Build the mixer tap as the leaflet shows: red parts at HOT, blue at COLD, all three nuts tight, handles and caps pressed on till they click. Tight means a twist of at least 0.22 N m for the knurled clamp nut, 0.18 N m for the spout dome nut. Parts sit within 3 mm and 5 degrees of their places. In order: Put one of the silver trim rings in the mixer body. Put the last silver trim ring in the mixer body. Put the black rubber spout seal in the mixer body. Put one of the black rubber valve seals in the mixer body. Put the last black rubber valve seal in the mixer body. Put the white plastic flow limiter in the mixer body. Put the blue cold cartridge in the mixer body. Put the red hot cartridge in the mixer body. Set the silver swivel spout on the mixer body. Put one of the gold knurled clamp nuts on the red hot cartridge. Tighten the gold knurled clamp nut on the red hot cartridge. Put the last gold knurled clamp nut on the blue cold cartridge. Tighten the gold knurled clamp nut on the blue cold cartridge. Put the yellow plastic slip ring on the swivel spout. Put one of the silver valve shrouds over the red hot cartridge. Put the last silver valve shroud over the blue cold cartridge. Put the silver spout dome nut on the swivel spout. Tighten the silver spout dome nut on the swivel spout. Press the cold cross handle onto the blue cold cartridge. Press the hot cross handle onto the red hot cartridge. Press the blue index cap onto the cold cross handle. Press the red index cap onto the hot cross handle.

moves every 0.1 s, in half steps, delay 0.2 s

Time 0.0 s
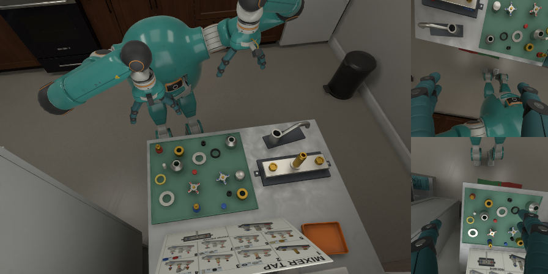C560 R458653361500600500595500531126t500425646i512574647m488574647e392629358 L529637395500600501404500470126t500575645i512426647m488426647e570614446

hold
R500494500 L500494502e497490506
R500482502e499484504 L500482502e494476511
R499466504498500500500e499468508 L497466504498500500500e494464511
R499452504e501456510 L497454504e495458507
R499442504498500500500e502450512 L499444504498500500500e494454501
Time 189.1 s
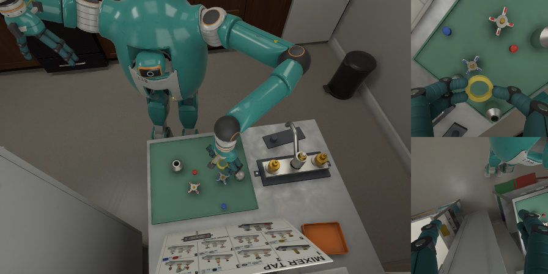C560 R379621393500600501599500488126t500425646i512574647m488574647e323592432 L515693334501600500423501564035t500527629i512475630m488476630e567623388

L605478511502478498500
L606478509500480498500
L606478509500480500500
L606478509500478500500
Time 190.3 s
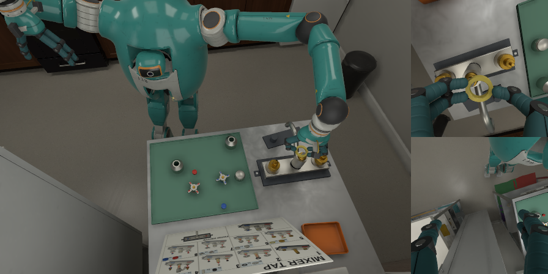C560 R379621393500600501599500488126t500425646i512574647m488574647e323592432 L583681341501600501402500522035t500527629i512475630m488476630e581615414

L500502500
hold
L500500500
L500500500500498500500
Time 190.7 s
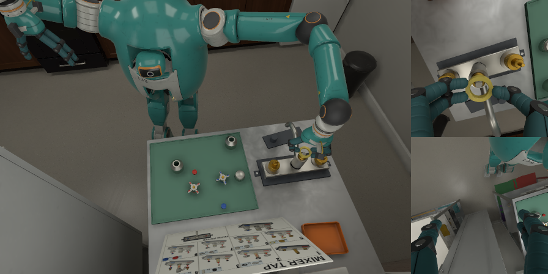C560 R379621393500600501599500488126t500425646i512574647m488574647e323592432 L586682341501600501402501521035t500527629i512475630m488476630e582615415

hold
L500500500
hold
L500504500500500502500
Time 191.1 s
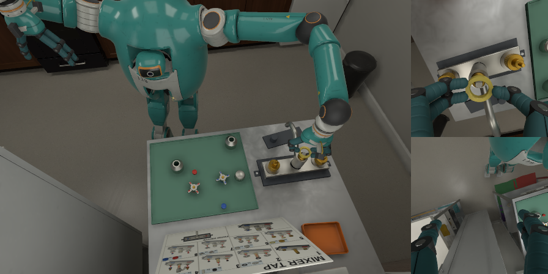C560 R379621393500600501599500488126t500425646i512574647m488574647e323592432 L586683341501600501402501520035t500527629i512475630m488476630e582615415

L502508498499500504500
L502512498499500504500
L502512500497500504500
L500510500
L502510500
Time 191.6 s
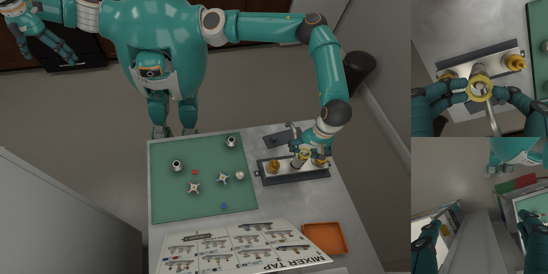C560 R379621393500600501599500488126t500425646i512574647m488574647e323592432 L586684341499600500402499520035t500527629i512475630m488476630e582615414

L500512500
L500512500
L500510500
L500510500
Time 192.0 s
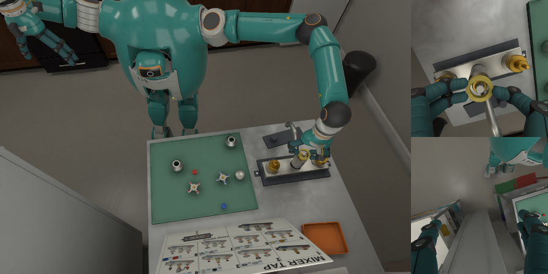C560 R379621393500600501599500488126t500425646i512574647m488574647e323592432 L586686341499600499402499520035t500527629i512475630m488476630e582616415

L500510500
L500512500
L500512500e498496498
L500510500
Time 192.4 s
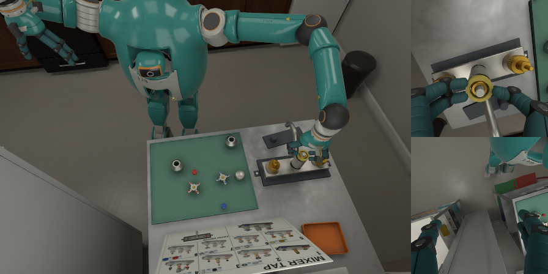C560 R379621393500600501599500488126t500425646i512574647m488574647e323592432 L586689341499600499402499520035t500527629i512475630m488476630e582616414

L500504500
L500502500
hold
hold
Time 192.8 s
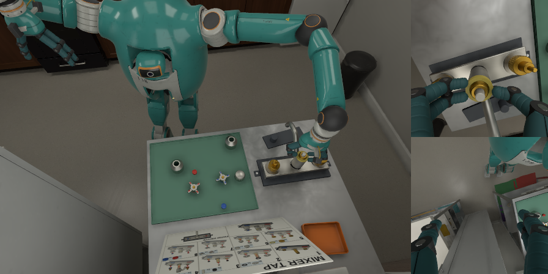C560 R379621393500600501599500488126t500425646i512574647m488574647e323592432 L586691341499600499402499520035t500527629i512475630m488476630e582616414

Lt500497499i500502499m500501500
Lt500499500i500501500m500501500
Lt500502500i500498500m500498500
Lt500503500i500497500m500497500
Lt500504500i500496500m500496500
Lt500504501i500496500m500496500
Lt500502500
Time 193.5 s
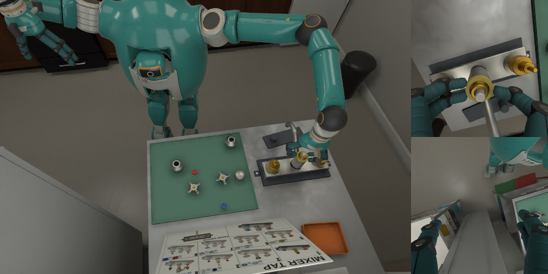C560 R379621393500600501599500488126t500425646i512574647m488574647e323592432 L586691341499600499402499520039t500530630i512473630m488474630e582616414

Li500498500m500498500
L500494500m500498500
L500484500i500499500
L500476500
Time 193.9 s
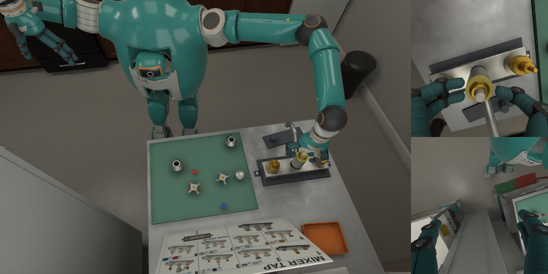C560 R379621393500600501599500488126t500425646i512574647m488574647e323592432 L586691341499600499402499520045t500532630i512470630m488470630e582616414

L500476500
L500484500
hold
hold
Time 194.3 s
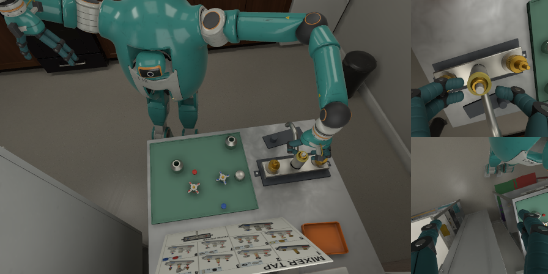C560 R379621393500600501599500488126t500425646i512574647m488574647e323592432 L586686341499600499402499520046t500532630i512469630m488469630e582615415

L500500500
hold
Lt500501502i500498502m500498502
Lt500510510i500489510m500489510
Lt500525516i500473516m500474516
Lt500533514i500468514m500468514
Lt500529507i500473507m500473507
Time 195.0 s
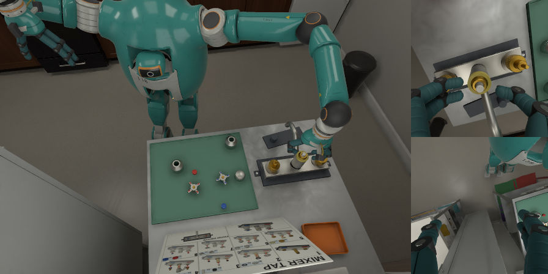C560 R379621393500600501599500488126t500425646i512574647m488574647e323592432 L586686341499600499402499520051t500535633i512466634m488466633e582615415

Lt500520501m500485502
Lt500511499i500490500m500490500
Lt500505499
Li500497499
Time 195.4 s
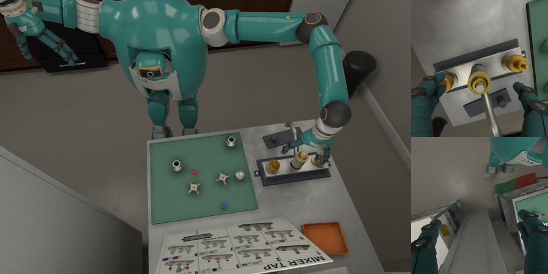C560 R379621393500600501599500488126t500425646i512574647m488574647e323592432 L586686341499600499402499520121t500570647i512432647m488432647e582615415

L498492500t500491500i500510500m500510500
L494476501t500488500i500512500m500512500
L481462507500494500500t500489499i500511499m500511499
L463456517500486500500t500492499i500510499m500510499
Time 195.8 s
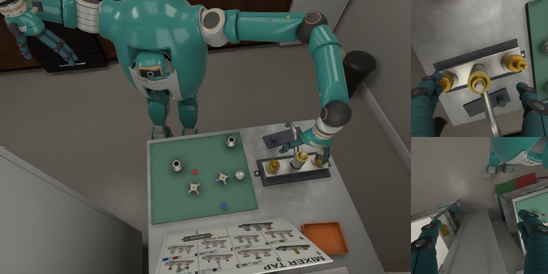C560 R379621393500600501599500488126t500425646i512574647m488574647e323592432 L586685341499600499402499520126t500573646i512429647m488428647e582615415

L446464524500482500500t500493500i500510500m500511500
L431484530502480500500t500494500i500512500m500512500
L425504531502478500500t500494500i500512500m500512500
L425518531502478500500t500493500i500511500m500512500
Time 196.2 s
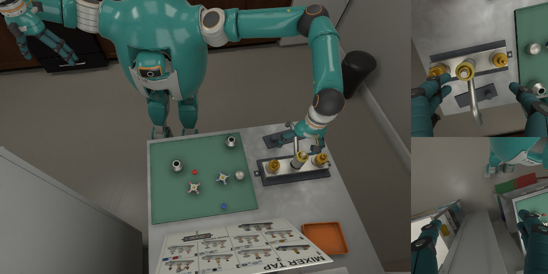C560 R379621393500600501599500488126t500425646i512574647m488574647e323592432 L577677345499600499400499510097t500559646i512445647m488445647e582611419

L427524530502478500500t500492500i500512500m500512500
L427528530502478502500t500492500i500510500m500505500
L427532532502478502500t500491500i500505500m500505500
L429532530502478500500t500491500i500503500m500504500
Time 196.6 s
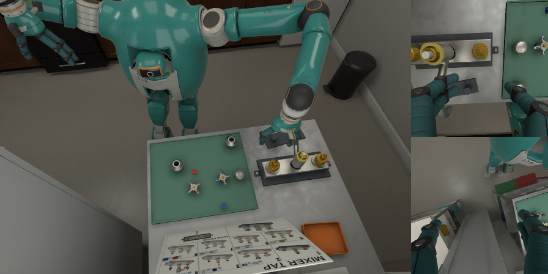C560 R379621393500600501599500488126t500425646i512574647m488574647e323592432 L561680351500600499400500493075t500551646i512459647m488459647e583610422

L429530530502478500500t500491500i500502500
L429530530502478500500t500501500i500503500
L431532530502478500500t500497499i500505499m500505499
L429532530502478500500t500499500i500501500m500501500
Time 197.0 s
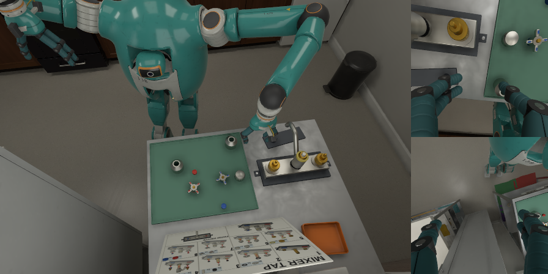C560 R379621393500600501599500488126t500425646i512574647m488574647e323592432 L545687358501600500403501477060t500541646i512463647m488463647e582611420

L433530529502480500500t500494500i500502500m500502500e492510469
L440530526502482500500t500497500i500498500m500498500
L453528519502486500500t500498500
L468526513502490502500
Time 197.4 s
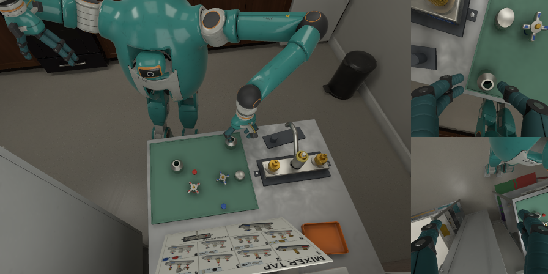C560 R379621393500600501599500488126t500425646i512574647m488574647e323592432 L532693363501600501407501464057t500539646i512466646m488465646e581614414

L483518506500494502500i500499500
hold
L500502502
hold
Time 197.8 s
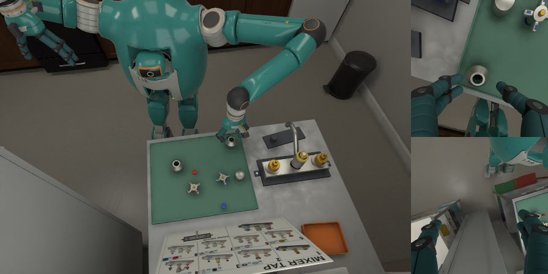C560 R379621393500600501599500488126t500425646i512574647m488574647e323592432 L525699366500600501410501456056t500537645i512464646m488464646e580617410

hold
hold
L502516498498500498500
L505534497
L504540499
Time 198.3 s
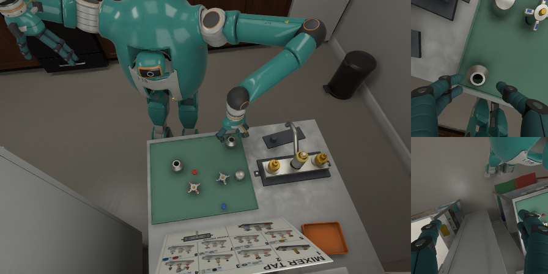C560 R379621393500600501599500488126t500425646i512574647m488574647e323592432 L525699366500600501410501456056t500537645i512464646m488464646e580617410

L502538500
L500528500
L500520500
hold
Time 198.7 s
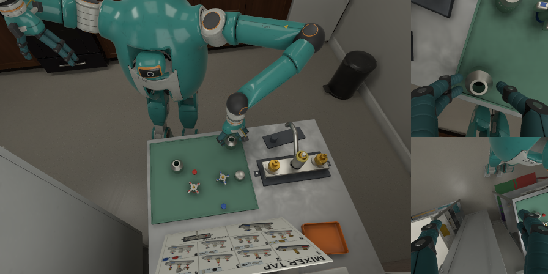C560 R379621393500600501599500488126t500425646i512574647m488574647e323592432 L525706366501600501410502456056t500537645i512464646m488464646e580620408

hold
hold
L500500500t500492500i500508500m500508500
Lt500488500i500512500m500512500
Lt500488500i500512500m500512500
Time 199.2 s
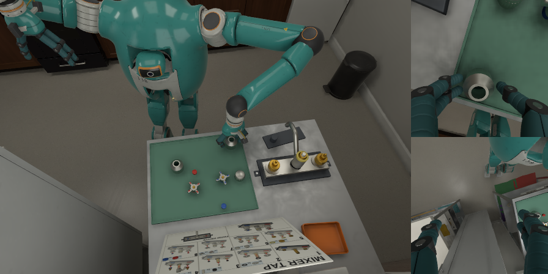C560 R379621393500600501599500488126t500425646i512574647m488574647e323592432 L525709366501600500410502456056t500537645i512464646m488464646e579621407

Lt500498500i500501500m500501500
Lt500494498i500503499m500503499
Lt500489496i500507498m500507498
L500496500t500487496i500509498m500508498
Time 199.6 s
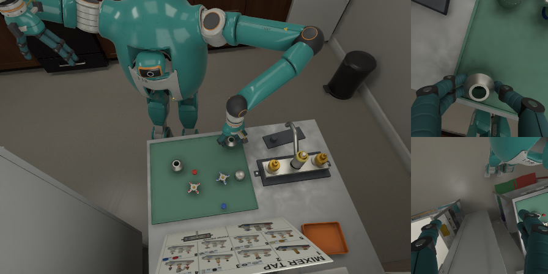C560 R379621393500600501599500488126t500425646i512574647m488574647e323592432 L526709366501600500410501456044t500531646i512470647m488470647e579621407

L500488500t500486496i500512497m500511497
L508478497
L521468495500498500500t500487497
L542456488500496500500m500511498
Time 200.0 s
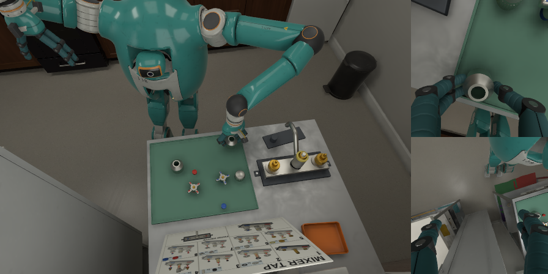C560 R379621393500600501599500488126t500425646i512574647m488574647e323592432 L525708366501600500410501456042t500529645i512470647m488470646e580621407

L563450483500494500500
L578448479500492500500
L584448476500492500500
L586448476498492498500
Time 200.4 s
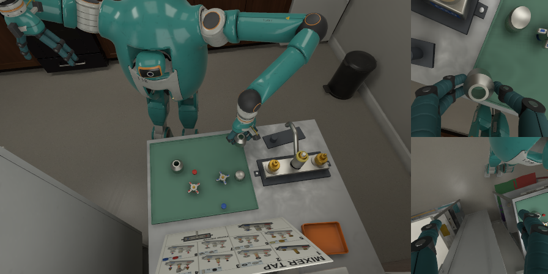C560 R379621393500600501599500488126t500425646i512574647m488574647e323592432 L536698363501600501412501453042t500530645i512471646m488471646e582615414

L584448476498492498500
L586446476500492500500
L586448476500492500500
L586450476500492498500
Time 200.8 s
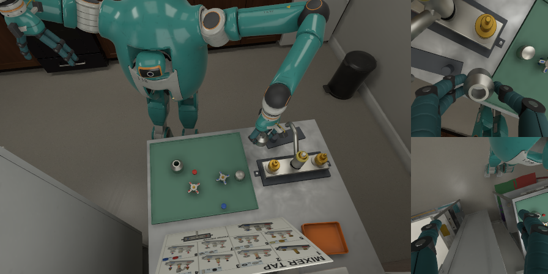C560 R379621393500600501599500488126t500425646i512574647m488574647e323592432 L554687358502600500415501448042t500530645i512471646m488471646e583610424

L586452476500492498500
L591462475498492500500
L595476475498492500500
L599494474500492498500
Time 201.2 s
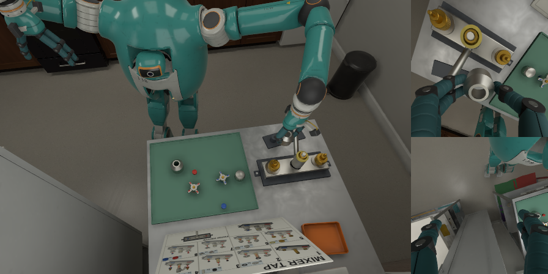C560 R379621393500600501599500488126t500425646i512574647m488574647e323592432 L573676353501600500418501443042t500530645i512471646m488471646e583608426

L597510472500492498500
L595522473498492498500
L591526475498492498500
L576528481500494498500e494518461
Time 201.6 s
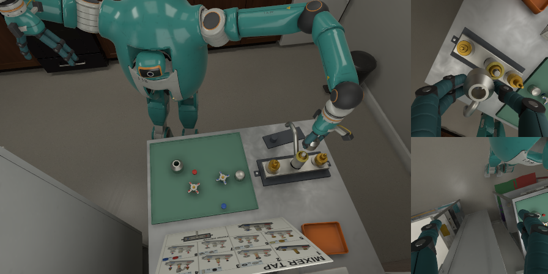C560 R379621393500600501599500488126t500425646i512574647m488574647e323592432 L594676348501600500421501438042t500530645i512471646m488471646e583611422

L550528487500496498500
L528520490
L510510497498498498500
hold
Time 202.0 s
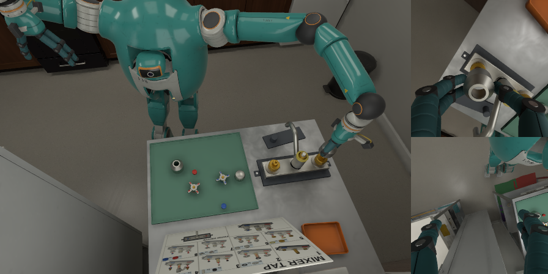C560 R379621393500600501599500488126t500425646i512574647m488574647e323592432 L607681345501600500424501435042t500530645i512471646m488471646e581615414

hold
L500500500
hold
hold
L500504498504500501500
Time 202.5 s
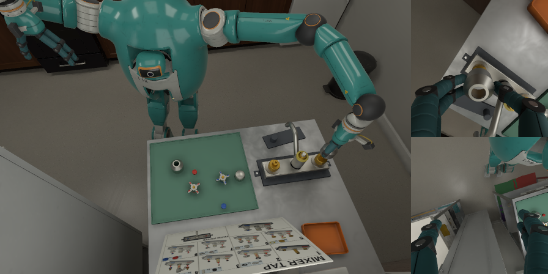C560 R379621393500600501599500488126t500425646i512574647m488574647e323592432 L608682344502600500424501435042t500530645i512471646m488471646e581615414

L500508498506500503500
L500516498
L500522498
L500526500
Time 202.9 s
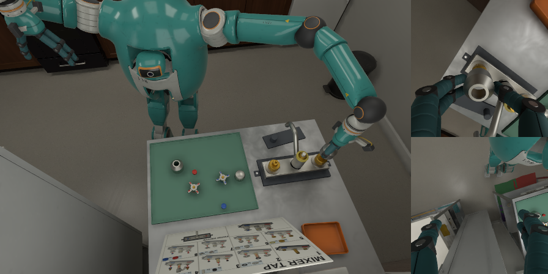C560 R379621393500600501599500488126t500425646i512574647m488574647e323592432 L608683344500600502424502434042t500530645i512471646m488471646e581616412

L500526500
L500526500
L500522500
L500512500
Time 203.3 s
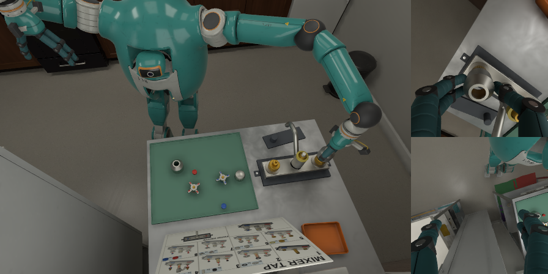C560 R379621393500600501599500488126t500425646i512574647m488574647e323592432 L608689344500600502424502435042t500530645i512471646m488471646e581618411

hold
hold
L500500500
L500504500
L500510500
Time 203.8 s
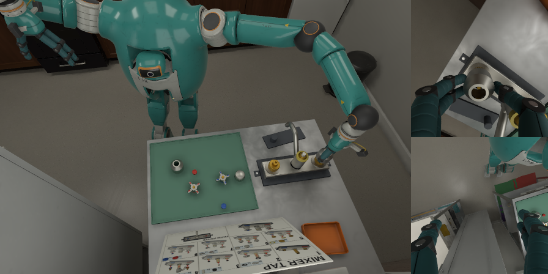C560 R379621393500600501599500488126t500425646i512574647m488574647e323592432 L609691344500600502424502435042t500530645i512471646m488471646e581619411

L500512500
L500510500
L500510500
L500510500
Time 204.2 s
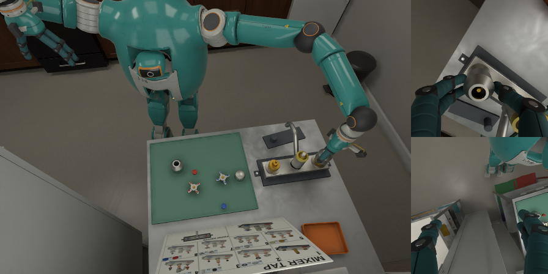C560 R379621393500600501599500488126t500425646i512574647m488574647e323592432 L609693344500600502424502435042t500530645i512471646m488471646e581620411

L500510500
L500510500
L500510500
L500510500
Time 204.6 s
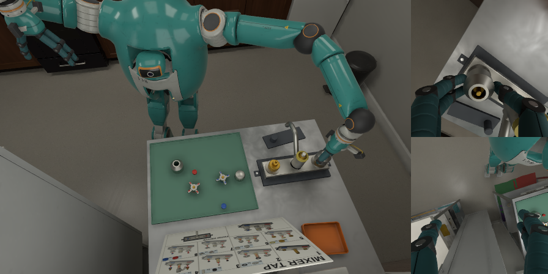C560 R379621393500600501599500488126t500425646i512574647m488574647e323592432 L609695344500600502424502435042t500530645i512471646m488471646e581621410

L500510500
L500510500
L500510500
L500510500
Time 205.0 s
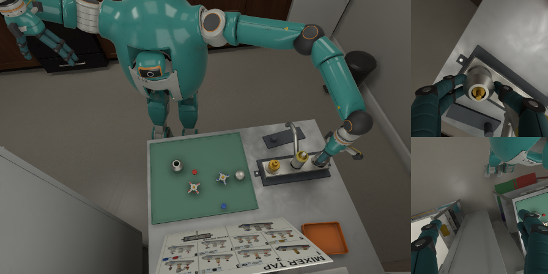C560 R379621393500600501599500488126t500425646i512574647m488574647e323592432 L609698344500600502424502435042t500530645i512471646m488471646e581621410

hold
L500502500
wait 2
Lt500493499i500506499m500505499
Lt500499500i500501500m500501500
Lt500501500i500498500m500498500
Lt500503500i500497500m500497500
Lt500504500i500496500m500496500
Lt500505500i500495500m500495500
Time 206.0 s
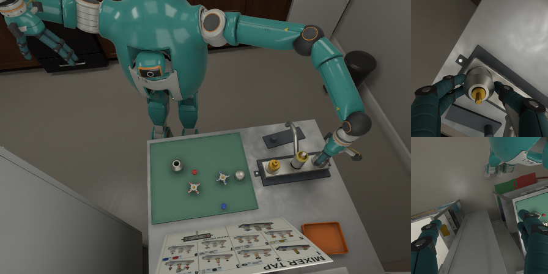C560 R379621393500600501599500488126t500425646i512574647m488574647e323592432 L609699344501600502424502435044t500531646i512470647m488470647e581622410

hold
hold
hold
hold
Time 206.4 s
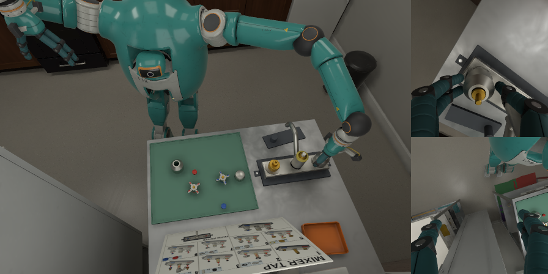C560 R379621393500600501599500488126t500425646i512574647m488574647e323592432 L609699344500600502424502435054t500536646i512465646m488465647e581622409

L498486500
L494462501
L480438499
L460422498
L437422499
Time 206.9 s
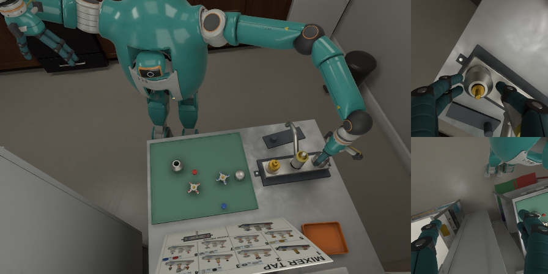C560 R379621393500600501599500488126t500425646i512574647m488574647e323592432 L608697344500600502424502435055t500537646i512464646m488464646e581621410

L417436500
R500500500 L403460498
L395486497502500502500
L391506496
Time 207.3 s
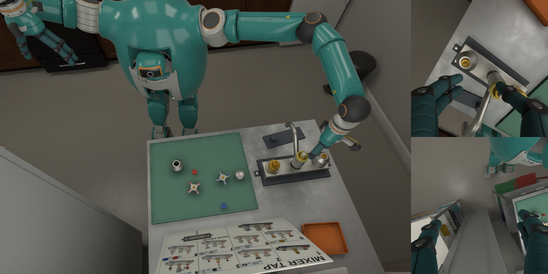C560 R379621393500600501599500488126t500425646i512574647m488574647e323592432 L595680343501600502424502434055t500537646i512464646m488464646e582614416

L389516496
L389518496
L391516498e492504475
L391516498e487504466
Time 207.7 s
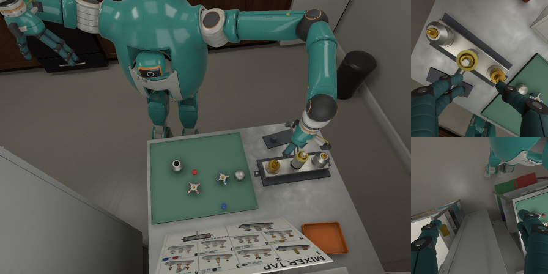C560 R379621393500600501599500488126t500425646i512574647m488574647e323592432 L572680343501600502424502435055t500537646i512464646m488464646e581613415

L391518496e484508459
L391518496
L391520498
L393518496
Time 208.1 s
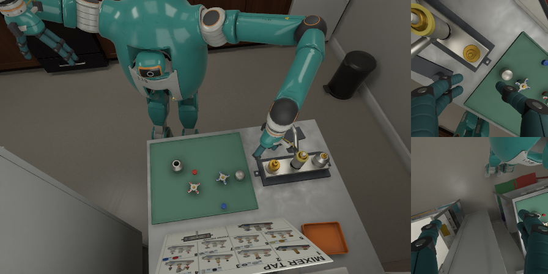C560 R379621393500600500599500488126t500425646i512574647m488574647e323592433 L549683342501600502425502434055t500537646i512464646m488464646e579614408

L391516496
L391516496
L391516496e453514436
L393518496e447514436
